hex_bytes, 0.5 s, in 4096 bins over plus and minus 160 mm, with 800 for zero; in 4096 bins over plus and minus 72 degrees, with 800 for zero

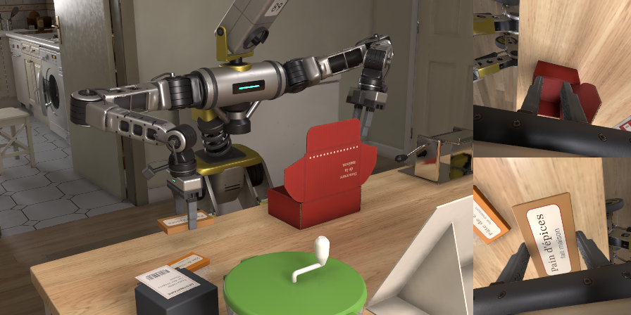R -143 561 1334, 0 100 -1, -48 1 88, 70. L 347 425 1640, -22 97 -14, 56 1 -83, 28. Base. Camera 1397, -1 29 96, 100 3 0

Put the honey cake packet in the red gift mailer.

30F77B60B7FF8027BB675800800800800800800BDC800800800
